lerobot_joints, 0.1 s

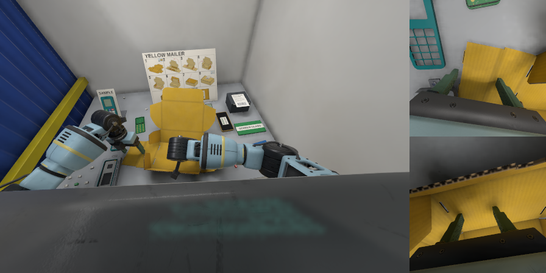R joints 59 2 -84 90 30 -94 91, 400 57 868, 38 -5 -92, 14 99 0, 66. L joints 41 42 -39 90 -124 95 20, 449 325 866, -1 -7 -100, -14 -99 7, 85. Torso joints 520. Base. Camera 81 -4 1436, 61 -3 -79, -5 -100 0
{"right_j1.pos": 59.0, "right_j2.pos": 2.2, "right_j3.pos": -83.6, "right_j4.pos": 89.8, "right_j5.pos": 29.6, "right_j6.pos": -94.1, "right_j7.pos": 90.6, "right_grip.pos": 60, "left_j1.pos": 41.5, "left_j2.pos": 42.0, "left_j3.pos": -38.5, "left_j4.pos": 89.8, "left_j5.pos": -124.1, "left_j6.pos": 94.7, "left_j7.pos": 20.1, "left_grip.pos": 78, "t1.pos": 519.5, "forward.pos": 0.0, "left.pos": 0.0, "turn_left.pos": 0.0}

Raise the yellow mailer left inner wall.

{"right_j1.pos": 58.6, "right_j2.pos": 2.2, "right_j3.pos": -83.9, "right_j4.pos": 88.8, "right_j5.pos": 29.5, "right_j6.pos": -93.0, "right_j7.pos": 90.3, "right_grip.pos": 60, "left_j1.pos": 41.4, "left_j2.pos": 42.0, "left_j3.pos": -38.5, "left_j4.pos": 89.7, "left_j5.pos": -124.1, "left_j6.pos": 94.4, "left_j7.pos": 20.0, "left_grip.pos": 78, "t1.pos": 518.7, "forward.pos": -0.1, "left.pos": 0.1, "turn_left.pos": 0.0}
